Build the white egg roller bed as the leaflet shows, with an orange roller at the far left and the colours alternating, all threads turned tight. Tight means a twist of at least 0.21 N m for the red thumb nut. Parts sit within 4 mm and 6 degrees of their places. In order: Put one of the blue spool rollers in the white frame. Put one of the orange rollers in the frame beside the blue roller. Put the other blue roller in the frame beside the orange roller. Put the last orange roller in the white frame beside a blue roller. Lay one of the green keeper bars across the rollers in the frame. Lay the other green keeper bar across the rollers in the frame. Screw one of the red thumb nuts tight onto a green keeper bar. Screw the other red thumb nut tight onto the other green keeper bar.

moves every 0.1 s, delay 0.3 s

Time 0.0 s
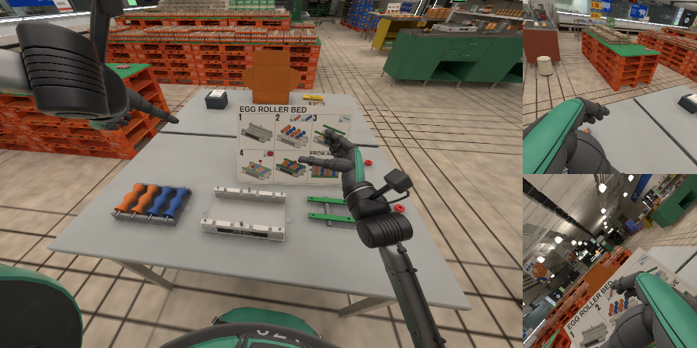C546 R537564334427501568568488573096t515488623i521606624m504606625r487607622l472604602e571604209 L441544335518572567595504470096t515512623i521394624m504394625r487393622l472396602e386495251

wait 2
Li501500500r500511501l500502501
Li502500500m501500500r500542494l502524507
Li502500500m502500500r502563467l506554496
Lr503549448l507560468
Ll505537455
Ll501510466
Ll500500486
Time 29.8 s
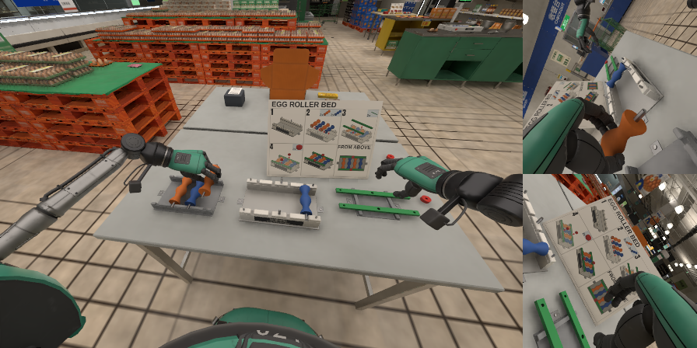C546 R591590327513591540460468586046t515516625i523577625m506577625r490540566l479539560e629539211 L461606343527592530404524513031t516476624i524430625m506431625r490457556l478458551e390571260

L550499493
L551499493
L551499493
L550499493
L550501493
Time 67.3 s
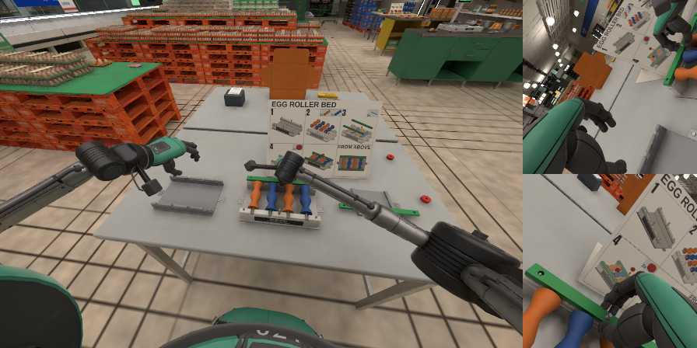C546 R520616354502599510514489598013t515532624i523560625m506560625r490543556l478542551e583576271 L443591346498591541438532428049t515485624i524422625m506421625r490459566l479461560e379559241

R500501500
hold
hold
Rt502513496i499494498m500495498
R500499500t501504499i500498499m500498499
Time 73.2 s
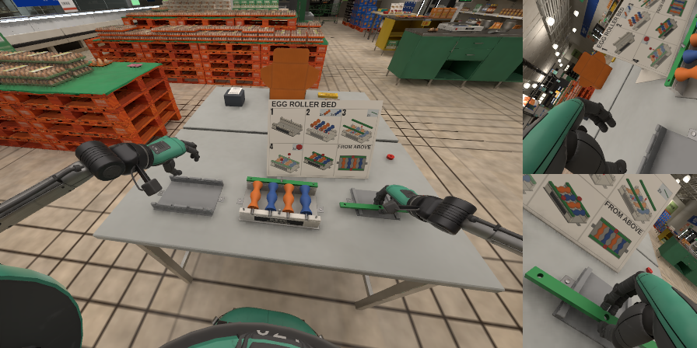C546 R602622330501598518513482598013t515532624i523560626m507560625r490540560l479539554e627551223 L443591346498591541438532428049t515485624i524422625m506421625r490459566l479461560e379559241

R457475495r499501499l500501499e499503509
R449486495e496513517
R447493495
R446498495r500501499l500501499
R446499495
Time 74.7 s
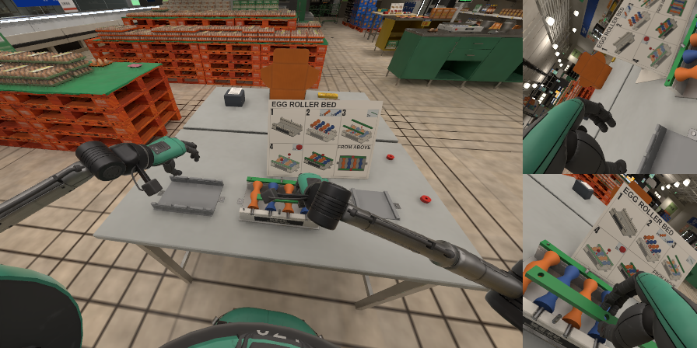C546 R527603322501599517514483598013t515532624i523560626m506560625r490542556l478541551e603576255 L443591346498591541438532428049t515485624i524422625m506421625r490459566l479461560e379559241

R495512498
R499504499
hold
hold
R500502501499500501500
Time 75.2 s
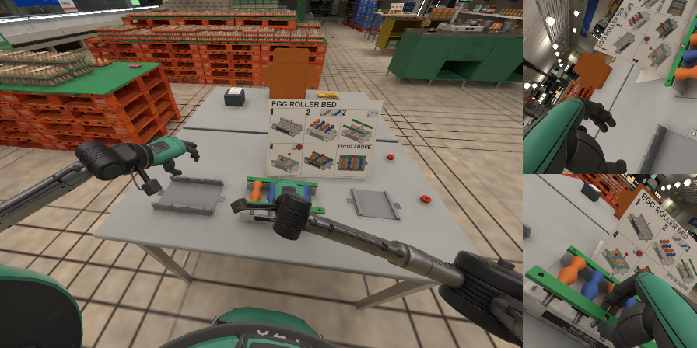C546 R515609321502599516514483598013t515532624i523560626m506560625r490542556l478541551e591582261 L443591346498591541438532428049t515485624i524422625m506421625r490459566l479461560e379559241

R501504502498500502500
R501506501498500502500
R500506500
R500505500
R500504500
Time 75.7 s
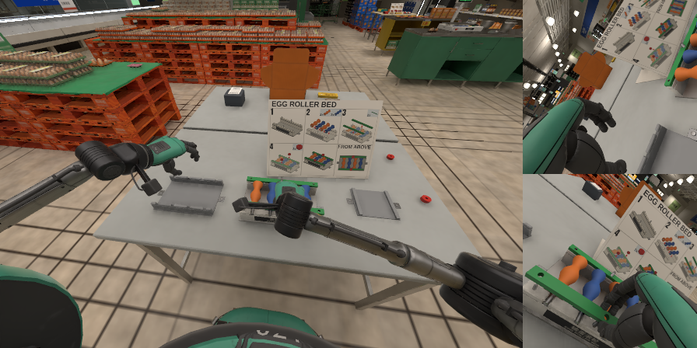C546 R515610321500599515514486598013t515532624i523560626m506560625r490542556l478541551e591582260 L443591346498591541438532428049t515485624i524422625m506421625r490459566l479461560e379559241

R500503500
R500503500
R500503500
R500503499
hold
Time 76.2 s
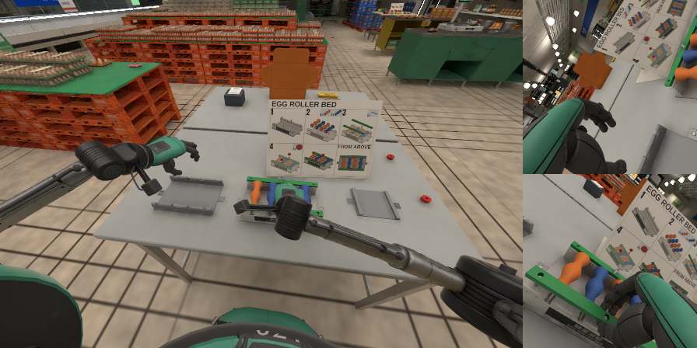C546 R515613321499599514514486598013t515532624i523560626m506560625r490542556l478541551e592583259 L443591346498591541438532428049t515485624i524422625m506421625r490459566l479461560e379559241

hold
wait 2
R500501501499500500500
R500502501
R500502500
R500503499
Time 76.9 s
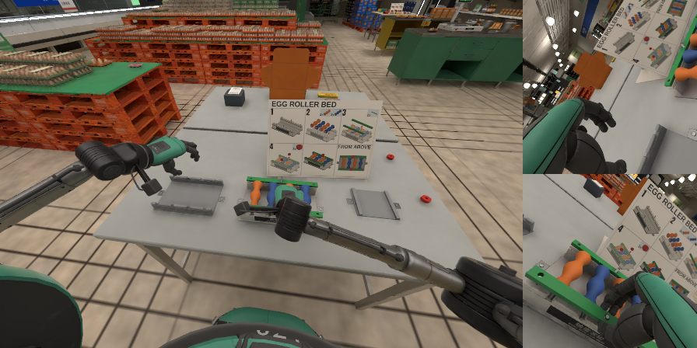C546 R515614321499599514514486598013t515532624i523560626m506560625r490542556l478541551e592583259 L443591346498591541438532428049t515485624i524422625m506421625r490459566l479461560e379559241

R501503499
hold
R500500500
hold
hold
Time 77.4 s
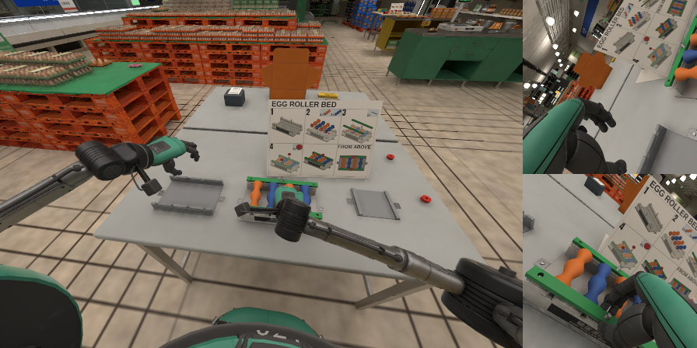C546 R515616321499599513514487598013t515532624i523560626m506560625r490542556l478541551e592583258 L443591346498591541438532428049t515485624i524422625m506421625r490459566l479461560e379559241

R500501500
R500502500
R500502500
R500502500
hold
R500501500
hold
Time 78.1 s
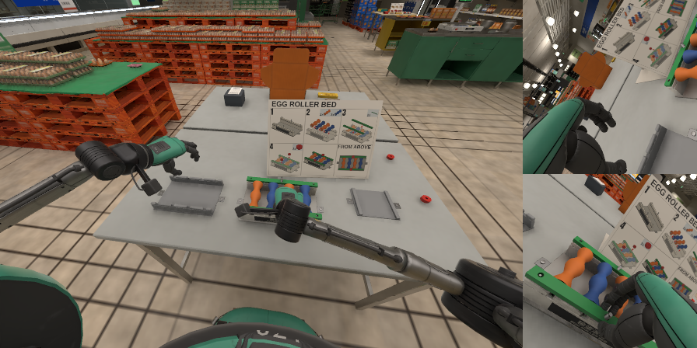C546 R515616321499599513514487598013t515532624i523560626m506560625r490542556l478541551e592584258 L443591346498591541438532428049t515485624i524422625m506421625r490459566l479461560e379559241

hold
Rt502514496i499493498m500494498r500501500
R500500500500499500500t500505499i500498499m500498499
Rt500499500i500501500m500501500r500499500
R500497500500500500500t500499500i500501500m500501500r500499500
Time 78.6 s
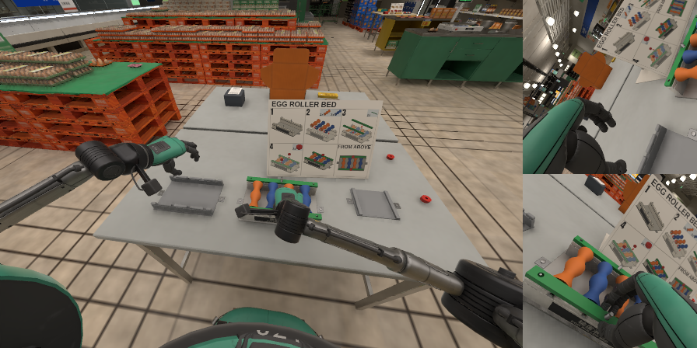C546 R515617322499599513514487598013t515532624i523560626m506560625r490542556l478541551e592584258 L443591346498591541438532428049t515485624i524422625m506421625r490459566l479461560e379559241

R500484500t500499500i500502500m500502500
R503471501t500498500i500503500m500503500e502491509
R515466503499498500500t500495500i500507500m500506500r500500501l500499501e514485506
R530468505498496500500t500492500i500510500m500509500r500498503l501497503e526481497
R542477506498496500500t500495500i500507500r500499506l501498505e534480486
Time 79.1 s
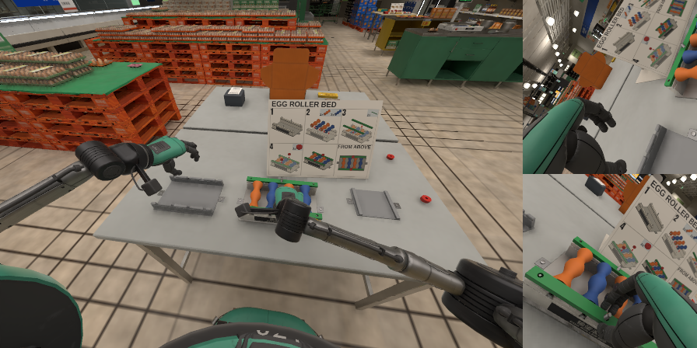C546 R515614321499599514513487598017t515529625i523561626m507562626r490542556l478541551e592583258 L443591346498591541438532428049t515485624i524422625m506421625r490459566l479461560e379559241

R549487508499497500500e538479478
R552496508499497500500r500500503l500500502e537478472
R552499508499497500500r500500502l500501503e534476470
R551499508499497499500r500500502
R552500508498497499500r500500502l500500503
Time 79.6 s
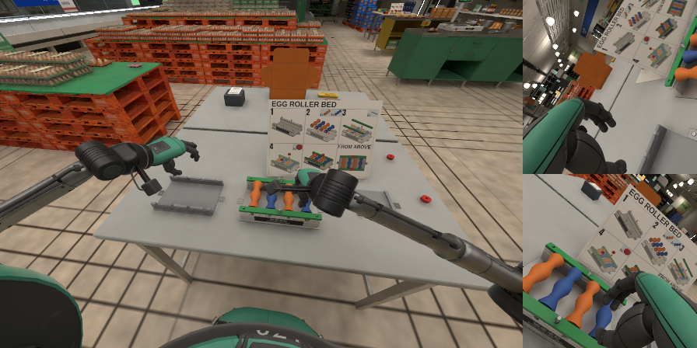C546 R532600324498599512508489599034t515523625i523571626m507571626r490540562l479539555e606573254 L443591346498591541438532428049t515485624i524422625m506421625r490459566l479461560e379559241

R552501508498497500500r500500502
R552501508499497500500r500500502
R552500508499497500500
R552500508499497500500
R552500508499497500500
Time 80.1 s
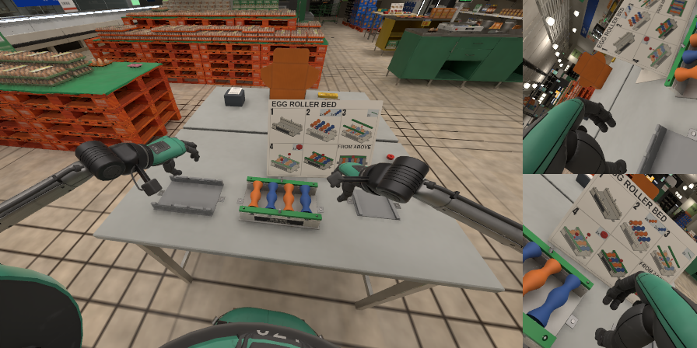C546 R561600328498600509502491600034t515522625i523571626m507572626r490540565l478539559e622560238 L443591346498591541438532428049t515485624i524422625m506421625r490459566l479461560e379559241

R552500508499497500500
R552501508499497500500
R552501508499497499500
R552500508499497499500
R552500508499497499500
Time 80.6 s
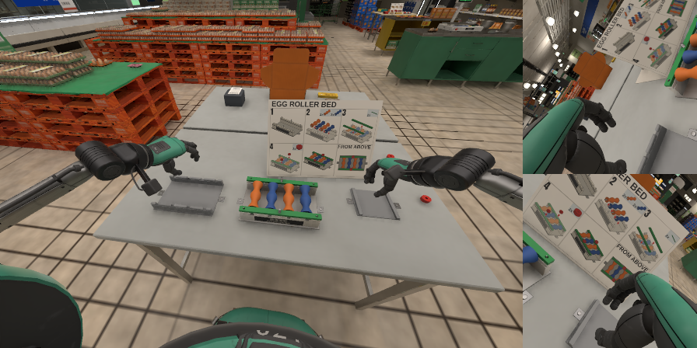C546 R589600333497600507496493600034t515522625i523571626m507572626r490540566l478539559e628548228 L443591346498591541438532428049t515485624i524422625m506421625r490459566l479461560e379559241

R551500508498497500500
R551501508498497500500
R551501508499497499500
R551503508499497499500
R550510507499496499500e493509523
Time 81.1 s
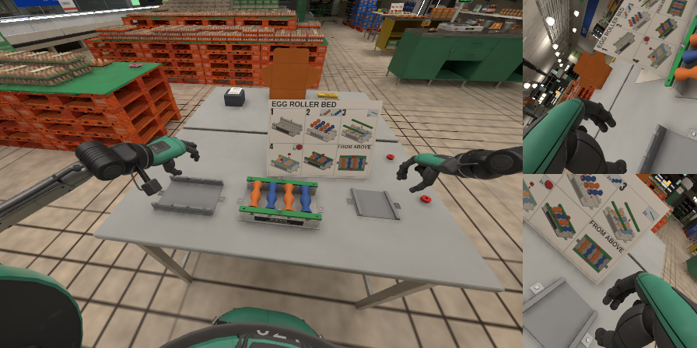C546 R618600337497600505490495599034t515522625i523571626m507572626r490540566l478539559e628547227 L443591346498591541438532428049t515485624i524422625m506421625r490459566l479461560e379559241

R546517507499496499500
R536527505499496498500
R524536503498496498500
R513534501
R504526500500499499500
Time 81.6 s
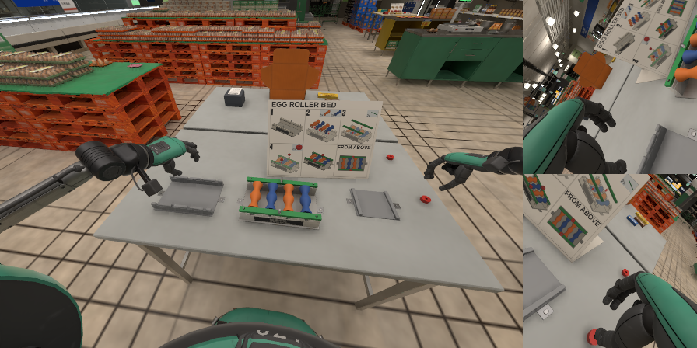C546 R645604342497600503484496599034t515522625i523571626m507572626r490540566l478539559e624552238 L443592346498591541438532428049t515485624i524422625m506421625r490459566l479461560e379559241

R501514499
hold
hold
R500500500
R500502500t500499500i500501500m500501500
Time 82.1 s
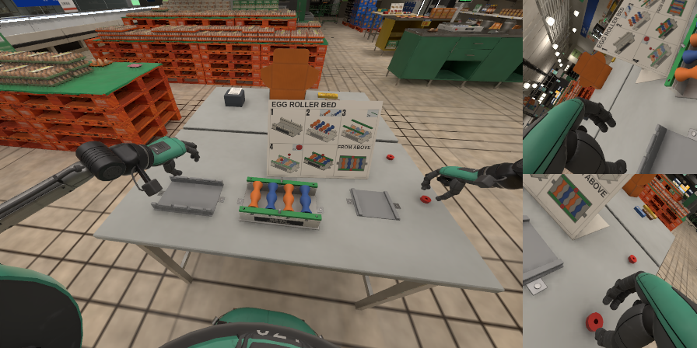C546 R651619343498600502479498598034t515522625i523571626m507572626r490540566l478539559e619558247 L443592346498591541438532428049t515485624i524422625m506421625r490459566l479461560e379559241

R501508500t500496500i500503500m500503500
R501514500
R500514500
R500512499
R500510500
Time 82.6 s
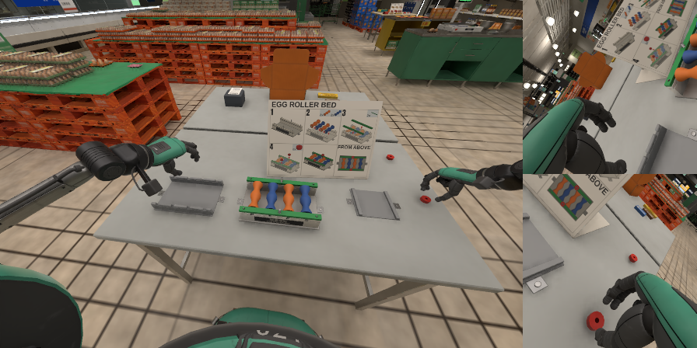C546 R652621343498600502480498598036t515521625i523573626m507573626r490540566l478539559e619559248 L443592346498591541438532428049t515485624i524422625m506421625r490459566l479461560e379559241

R500507500
R500503500
R500501500499500500500
hold
hold
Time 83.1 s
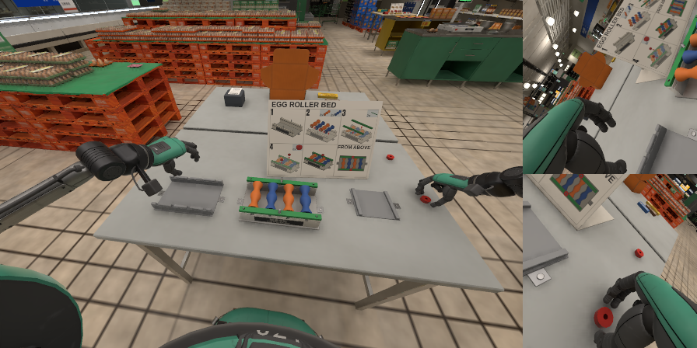C546 R652627343498600502480498598041t515519625i523574626m507574626r490540566l478539559e616561250 L443592346498591541438532428049t515485624i524422625m506421625r490459566l479461560e379559241

Rt500505500i500495500m500496500
Rt500507500i500493500m500494500
Rt500507500i500493500m500494500
Rt500506500i500493500m500494500
Rt500506500i500493500m500494500
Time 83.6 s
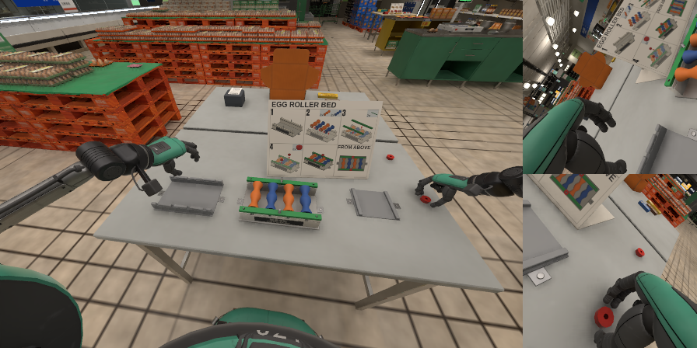C546 R652628343498600501480499598039t515520625i523573626m507574626r490540566l478539559e616561251 L443592346498591541438532428049t515485624i524422625m506421625r490459566l479461560e379559241

Rt500501499i500498499m500494499
Rm500494499
Rt501506498i500494498m499498499
Rt501514497i499491498m499497498r500500498l501500499
Rt502517496i499491498m499496498r500500497l501500497
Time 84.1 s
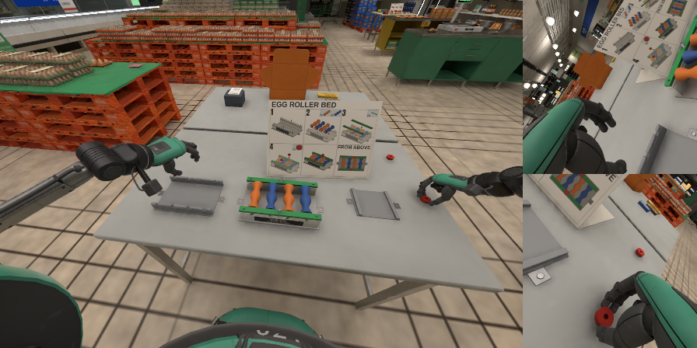C546 R652628343498600501480499598024t514526625i524565626m507564626r490540566l478539559e616561251 L443592346498591541438532428049t515485624i524422625m506421625r490459566l479461560e379559241

Rr500500497
R500497500i498490498r500500497l501500497
R500484500500497500500m500495498r500500497
R498470499500494500500i498489497r500500497l501501498
R492460498500489500500t503516496r500500497l500500498
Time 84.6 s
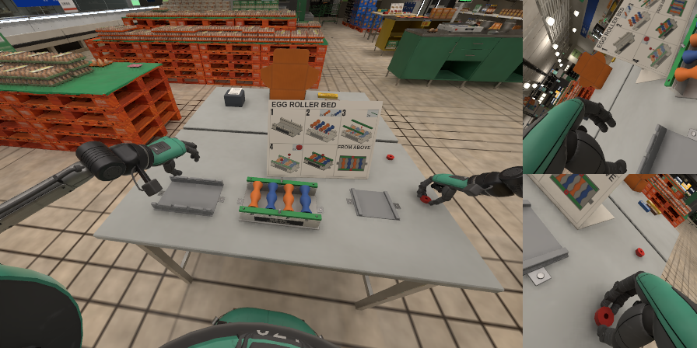C546 R652628343498600501480499598021t514528624i524564626m506563625r490540563l479539557e616561251 L443592346498591541438532428049t515485624i524422625m506421625r490459566l479461560e379559241

R483457497500484500500l500500498
R471463496500481500500t503517496m500494498r500501497l500500498
R460473494499480501500t503519495i498488496l500501498e509491488
R453484493499481501500m500493498
R450492492500483501500r499501499l500501499
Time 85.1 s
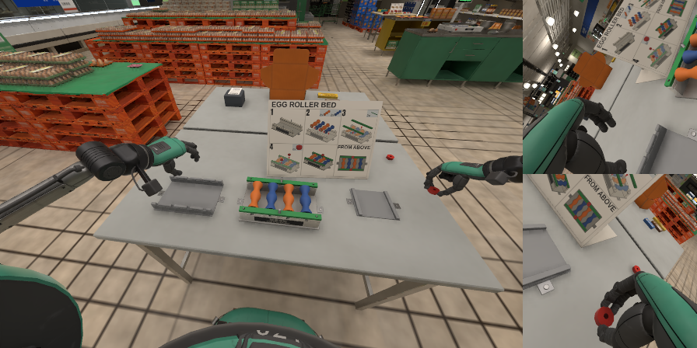C546 R648612342499600501464498593021t514528624i524564626m506563625r490540559l479539554e620556247 L443592346498591541438532428049t515485624i524422625m506421625r490459566l479461560e379559241

R448497492500485501500l500501499
R447500492500485501500
R448500492500485501500r500502499
R448500492499485501500
R448500492499484501500
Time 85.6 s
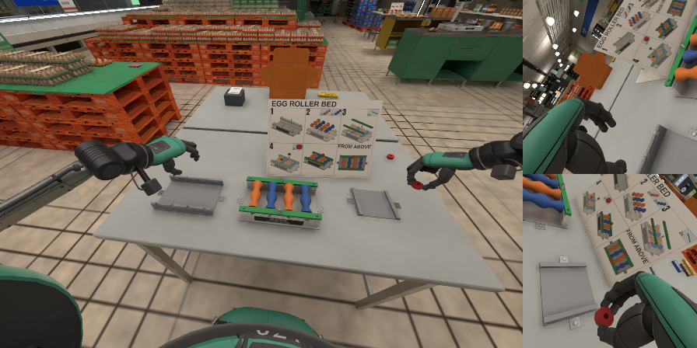C546 R623603338499600501435499576020t514528624i524564626m506562625r490542557l478541551e623554240 L443591346498591541438532428049t515485624i524422625m506421625r490459566l479461560e379559241

R448500492500484501500e497503506
R448500493500485501500
R448500493500485501500
R448500492500485500500
R448499492500485500500
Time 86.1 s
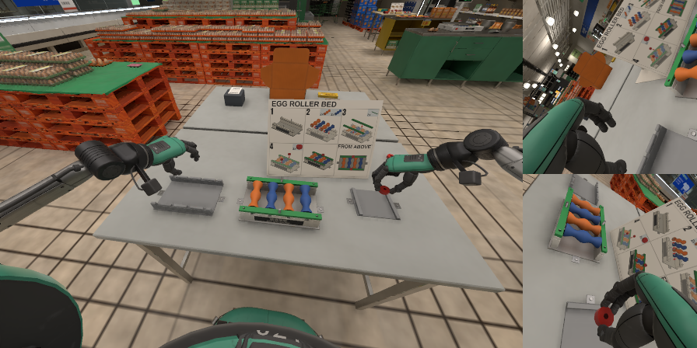C546 R594603334499600500416499554020t514528624i524564626m506562625r490543556l478541551e623556240 L443591346498591541438532428049t515485624i524422625m506421625r490459566l479461560e379559241

R448499492500485501500
R449499492500485501500
R449499492500485500500e485507521
R449499493500485500500e483507523
R448499493500485501500e480508523
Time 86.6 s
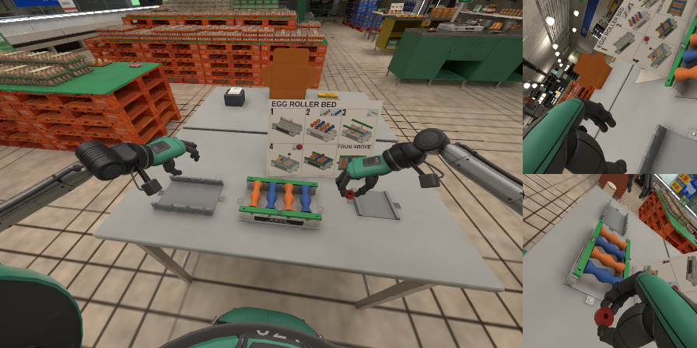C546 R566603329499600500404499528020t514528624i524564626m506562625r490543556l478541551e618561247 L443591346498591541438532428049t515485624i524422625m506421625r490459566l479461560e379559241

R448500492500486501500
R449500492500488500500
R450500492500490500500
R453500493500488500500t505519495i497487496
R460502494500487500500
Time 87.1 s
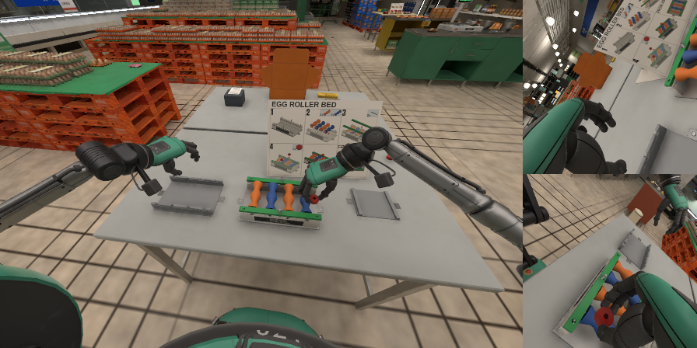C546 R537603325499600500400499500020t514528624i524564626m506562625r490543556l478541551e608566260 L443591346498591541438532428049t515485624i524422625m506421625r490459566l479461560e379559241

R475507496501490501500
R490511498500493501500
R499508499
Rt502519494m500495497
hold
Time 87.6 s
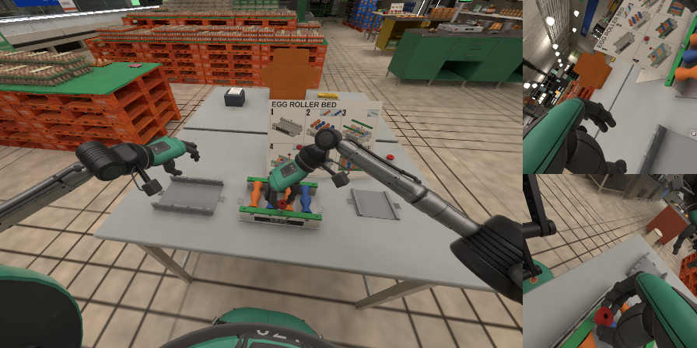C546 R515605322500600500402499479020t515528625i523564626m506562625r490543556l478541551e594569270 L443592346498591541438532428049t515485624i524422625m506421625r490459566l479461560e379559241

hold
R500501500
R500503501501500500500
R500505500
R499505500
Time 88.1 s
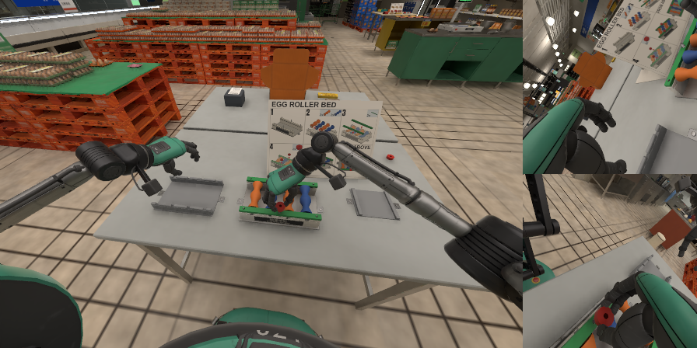C546 R515607322499600499403499476020t514528624i523564626m506562625r490543556l478541551e593570270 L443591346498591541438532428049t515485624i524422625m506421625r490459566l479461560e379559241

R500505500
R500504500
R500504500
R500504500
R500503500
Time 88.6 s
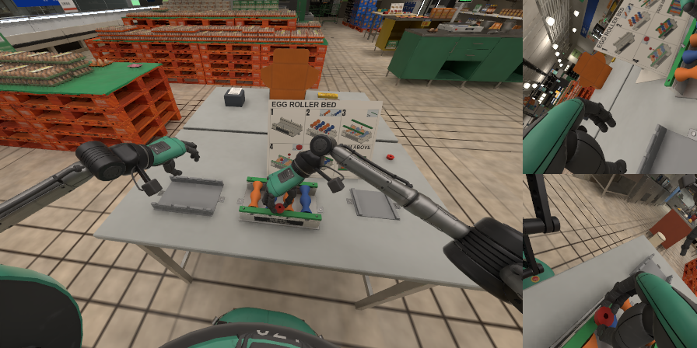C546 R514610322499600500403499476020t514528624i523564626m506562625r490543556l478541551e593571270 L443591346498591541438532428049t515485624i524422625m506421625r490459566l479461560e379559241

R500502500500501500500
R500501500500508500500
R500501500500516500500t502519495
R500501500500526500500e516501487
R501501501500535500500
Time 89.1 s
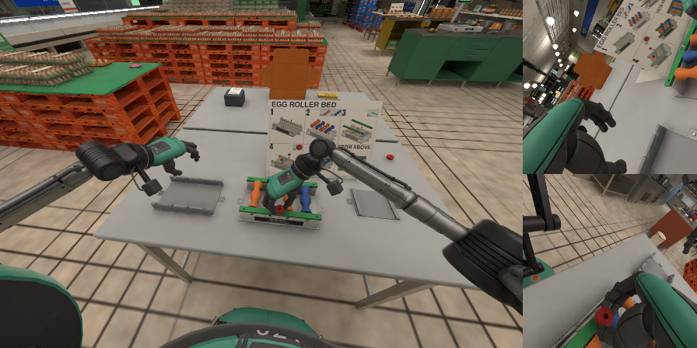C546 R514611322499600500403499476020t514528624i523564626m506562625r490543556l478541551e593571269 L443591346498591541438532428049t515485624i524422625m506421625r490459566l479461560e379559241

R502501501500543500500
R502501500500549500500
R501501500501553500500
R501501500501554500500
R501501499500554500500
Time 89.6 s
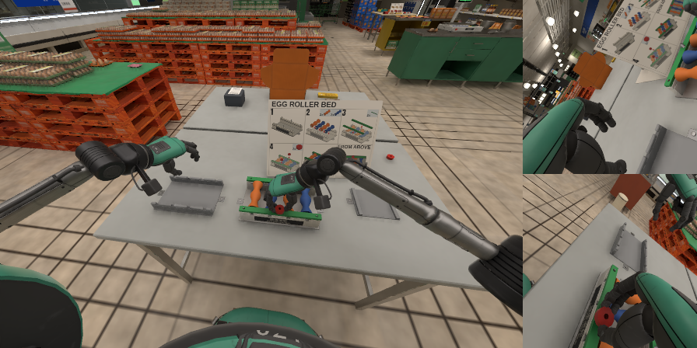C546 R515612322500600499404500530020t513528625i523564626m506562625r490543556l478541551e601572262 L443591346498591541438532428049t515485624i524422625m506421625r490459566l479461560e379559241

R501501499500555500500
R501501499500556499500
R501501499500555499500e457521510
R501500499501538499500t506519495m500494498
R501500499500516499500
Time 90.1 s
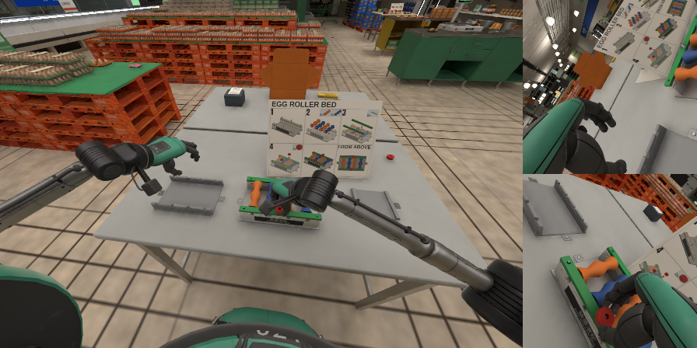C546 R515612322498600499473501596020t512528624i523563626m506563625r490543556l478541551e596581257 L443591346498591541438532428049t515485624i524422625m506421625r490459566l479461560e379559241

hold
hold
R498500501500499499500t504516496i499489497m500495499
R495499503500498499500t501507499i499495499m500498500
R494499504500497500500t499500500i500501500m500501500
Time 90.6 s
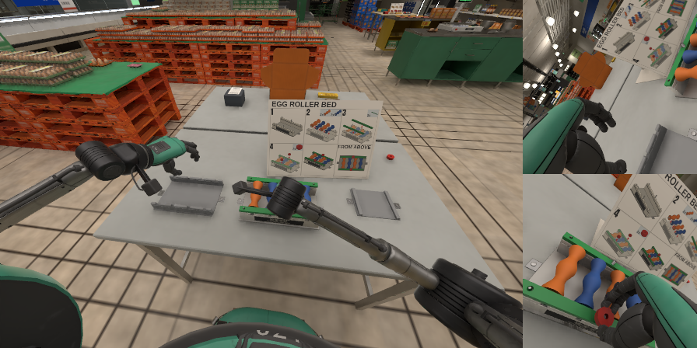C546 R516612321498600499527501596020t513528625i523564626m507562625r490543556l478541551e584587259 L443591346498591541438532428049t515485624i524422625m506421625r490459566l479461560e379559241

R494499505500497501500t501500500i500502500
R493499507500495501500t502500500i500503500m500502500
R492499510501493500500t503500500i500503500m500502500
R493500514501491500500t504500499i500505500m500505500
R496500517500489500500t505503499r500500503l501498502
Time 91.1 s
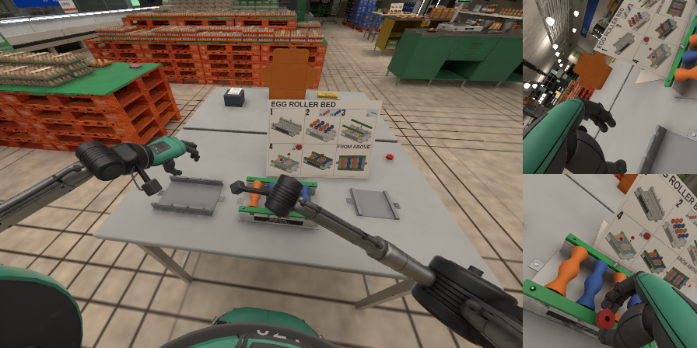C546 R514612322499600499524501597025t510524625i523564626m506564625r490543556l478541551e582587261 L443591346498591541438532428049t515485624i524422625m506421625r490459566l479461560e379559241

R502499517500488500500t504506499r500498506l500498505
R508499515501487500500t502509498r500496505l500499504
R513500510501487501500t498510498i500500499r500498505l500500503
R516500504500488500500t494509498r500501503l500501503
R516500496500488500500r500501503
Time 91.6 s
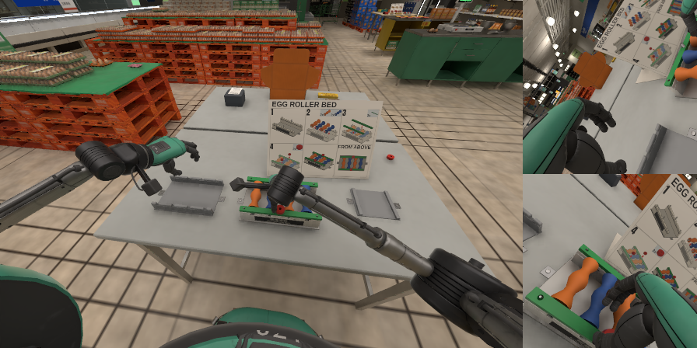C546 R512612329499600499506501600037t518517625i524570626m506569625r490542559l479540553e583585263 L443591346498591541438532428049t515485624i524422625m506421625r490459566l479461560e379559241

R512500490500487500500t491499500r500500502l500500502
R506500485500487500500t492495501
R499500482500487500500t495492502r500499501
R493500483500487500500t498491502l501500501
R488500487500487500500t501492502e505496500
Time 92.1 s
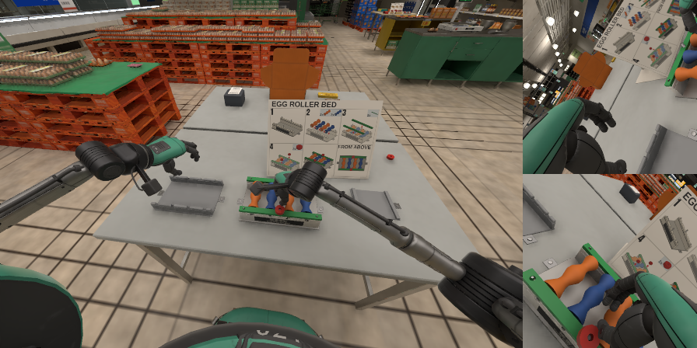C546 R518612329499600499484501599021t516533622i524570625m506569625r490541565l478540558e593582259 L443591346498591541438532428049t515485624i524422625m506421625r490459566l479461560e379559241

R484500492500487501500t504493502
R482500498500488501500t506497501l500499501
R483499505500488500500t507500501
R486499510500488500500t505503500
R491500514500488500500t504507500
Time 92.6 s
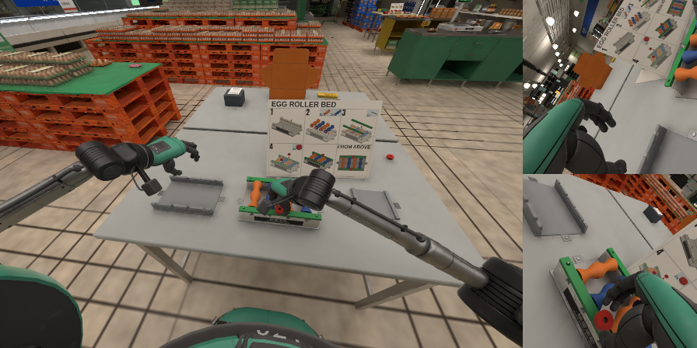C546 R514612322499600500460500592034t509520624i524570625m506569625r490540566l479540559e597580258 L443591346498591541438532428049t515485624i524422625m506421625r490459566l479461560e379559241

R497500516500488500500t501509499
R504500514500488500500t498510499
R511499512501488500500t495508499
R516500506500488500500t493503499
R517501499500488500500t493499500
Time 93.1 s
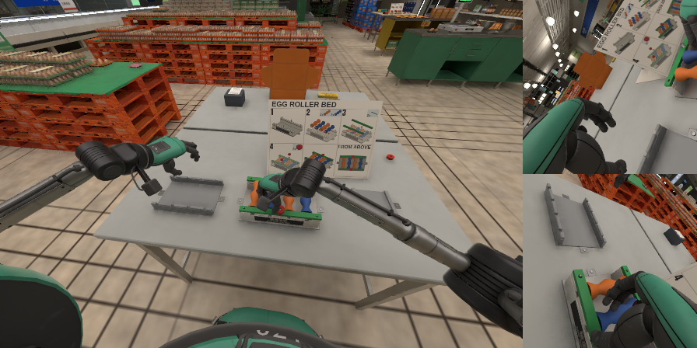C546 R507612327499600499440500580035t521519625i524570625m506569625r490540566l478539560e593578263 L443591346498591541438532428049t515485624i524422625m506421625r490459566l479461560e379559241

R515501492500488500500t494495500
R512501486500487500500t496491501
R506501482500487500500t499489502
R500501481499488500500t502489502
R492501482499488500500t505491502
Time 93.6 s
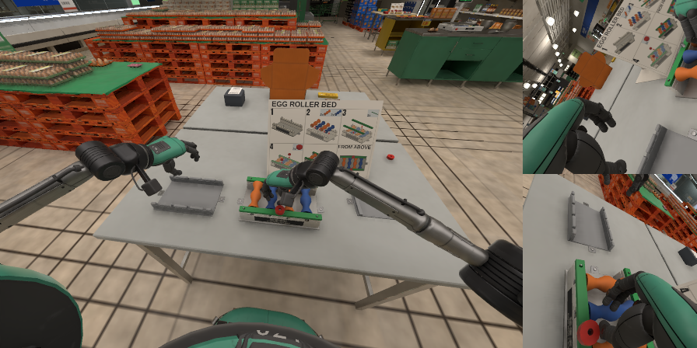C546 R513612328499600500424499565021t513533622i524570625m506569625r490540566l478539560e598575262 L443591346498591541438532428049t515485624i524422625m506421625r490459566l479461560e379559241

R487500486500488500500t507496501
R484499493500488500500t506500501
R484500500499488500500t504503500
R486500506500488500500t502506500
R489500510500488500500t500507499
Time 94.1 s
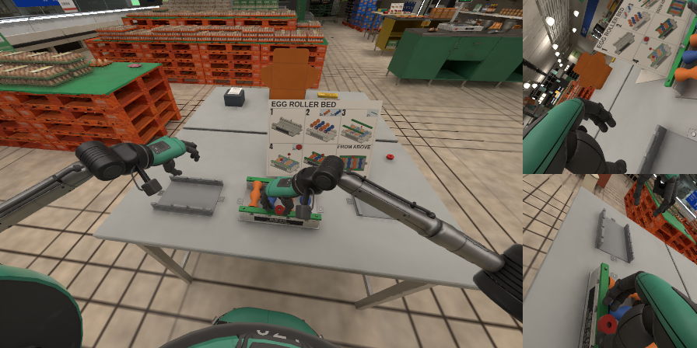C546 R511612320499600500411499545037t513518625i524570625m506569625r490540566l478539560e600574260 L443591346498591541438532428049t515485624i524422625m506421625r490459566l479461560e379559241

R495500513500488500500t497508499
R502500515500488500500t493507499
R509500513500487500500t491503499
R515501508500487500500t491499500
R518501502501488500500t494495500
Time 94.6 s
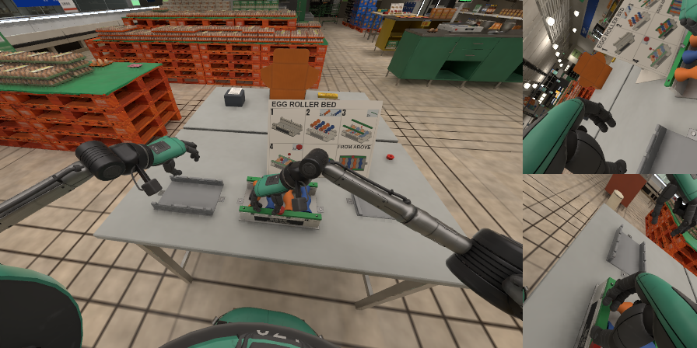C546 R504612323499600499403499523031t522524624i524570625m506569625r490540566l478539560e593573267 L443591346498591541438532428049t515485624i524422625m506421625r490459566l479461560e379559241

R519501496500488500500t497493501
R515500489500488500500t500493501
R510500485500488500500
R503500482499488500500t504495501
R497500482499488500500t506498501
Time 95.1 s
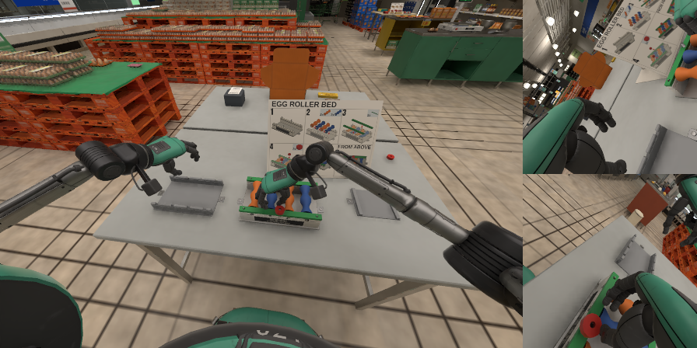C546 R511612325499600500400499500026t510528623i524570625m506569625r490540566l478539560e593572268 L443591346498591541438532428049t515485624i524422625m506421625r490459566l479461560e379559241

R491500485500488500500t506501501
R487500489500488500500t505504500
R484499495500488500500t504507500
R484499501500488500500t501509499
R487499507500487500500t498510499
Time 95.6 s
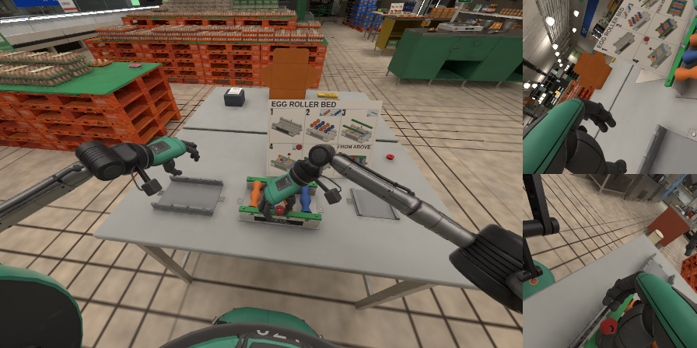C546 R512612317499600500403499477038t513516625i524570625m506569625r490540566l478539560e594572268 L443591346498591541438532428049t515485624i524422625m506421625r490459566l479461560e379559241

R491500512500487500500t494508499
R499500515500488500500t492503499
R506501515500488500500t492499500
R513500512501488500500t493495500
R517500508501488500500t495492501
